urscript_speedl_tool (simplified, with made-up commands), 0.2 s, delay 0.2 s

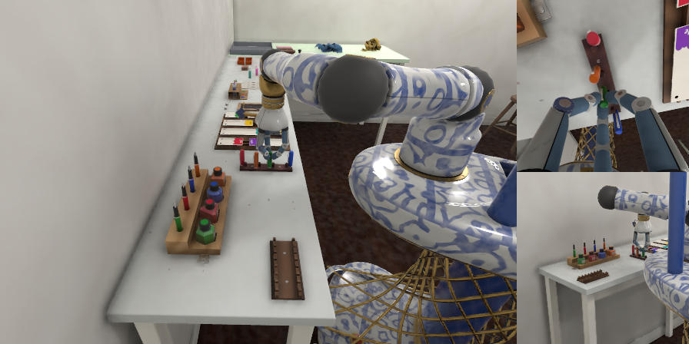R 41 415 703, -1 100 0, 73 1 69, 7, tips 0 -11 146, 11 6 146, -10 5 146. Base. Camera 471, 1 56 83, 100 -2 0

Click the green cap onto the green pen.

speedl(in_tool([-0.002, -0.006, -0.094, 0.00, 0.00, 0.00]), a=5)
rq_move(255)
set_thumb([0.000, 0.000, 0.000])
set_index([0.000, 0.000, 0.000])
set_middle([0.000, 0.000, 0.000])
set_base([0.000, 0.000, 0.00])
